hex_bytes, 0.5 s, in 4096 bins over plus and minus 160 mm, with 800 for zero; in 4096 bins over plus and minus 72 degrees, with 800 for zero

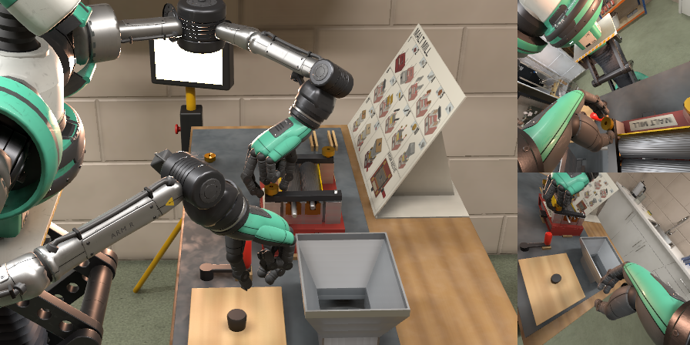R -2 656 883, 0 100 0, 80 0 60, 18, tips 15 31 124, 23 63 125, 6 64 125, -10 40 66, -21 39 60. L 23 711 1225, 1 100 -1, 94 0 35, 32, tips 15 -23 124, 24 -70 125, 7 -70 125, -10 -40 63, -21 -39 58. Base. Camera 858, 0 49 87, 100 0 0

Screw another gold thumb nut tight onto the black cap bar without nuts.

800800800800800800CF38008008008008008008008008008008008008008008007FE8008037FF80910EAD58037F180380080080080080080080180281E7FE80380F800800800
